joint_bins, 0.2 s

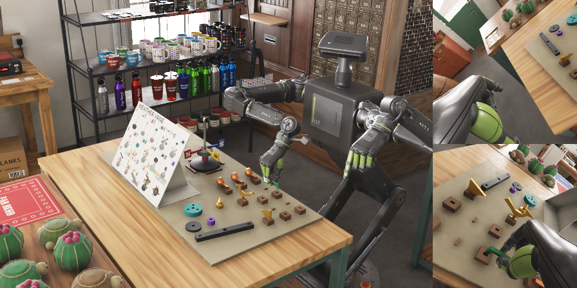R joints 91 14 -98 119 50 -89 110, 399 46 67, 0 10 -99, 100 0 0, 0, tips 15 39 124, 16 57 125, 7 44 65, -9 41 58, -21 40 52. L joints 12 87 27 117 89 -93 26, 372 415 273, 0 0 -100, -100 0 0, 72, tips 15 12 123, 15 -106 124, 6 -43 74, -10 -40 66, -22 -39 60. Torso joints 356. Base. Camera 1507 1309 1008, -50 -75 -42, -83 56 0

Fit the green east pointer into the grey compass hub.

141 127 133 132 143 123 130 0 128 128 128 128 128 128 128 128 128 127 129 127 128 128 128 128 132 128 126 131 129 128 190 128 128 128 128 128 128 128 128 128 128 128 128 128 128 128 124 128 128 128
